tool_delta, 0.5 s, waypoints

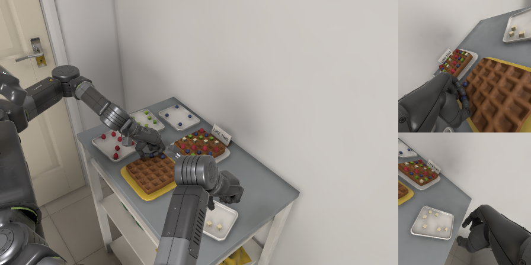R 88 654 515, -1 100 0, 74 0 67, 12, tips 15 27 125, 15 66 126, 6 44 74, -10 40 66, -22 39 60. L -123 798 823, 3 100 1, -94 3 -34, 2, tips 17 -34 106, 18 -58 108, 7 -44 70, -10 -41 62, -22 -39 56. Base. Camera 827, 4 63 77, 100 -6 0

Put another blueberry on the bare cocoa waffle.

R501500500500500501499t500500500i500500500m500500499r500500499l501500499 L500500501500500501505t500504500i500496500m500500502r500500500l501500501 B501501500
